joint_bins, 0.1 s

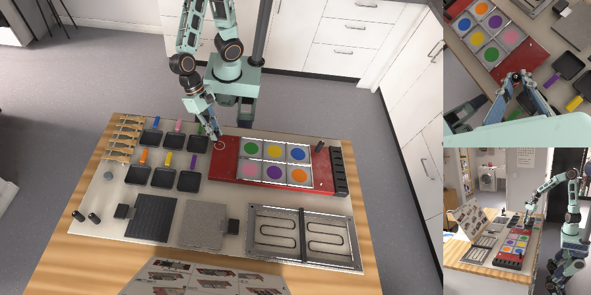R joints 63 11 48 125 30 45 -99, 442 4 128, 25 43 -87, 88 -48 1, 20. Torso joints 354. Base. Camera 1036 79 892, -57 -5 -82, -13 99 4

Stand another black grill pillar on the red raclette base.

125 128 131 132 128 129 121 20 128 128 128 128
